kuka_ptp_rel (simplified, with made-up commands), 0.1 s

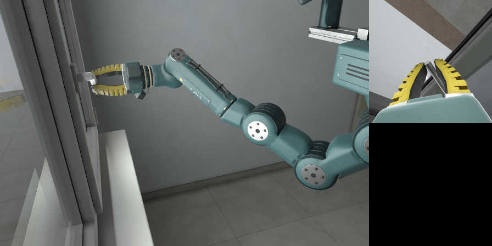R joints -39 46 61 17 65 -56 82, 447 554 1373, 4 100 2, -65 4 -76, 19. Torso joints 351. Base. Camera -388 535 1616, 87 -25 -43, -30 -95 -6

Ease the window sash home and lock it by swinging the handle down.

PTP_REL {A1 -0.41, A2 -2.54, A3 2.62, A4 -0.49, A5 -0.05, A6 0.69, A7 3.82}
GRIP(5.6)
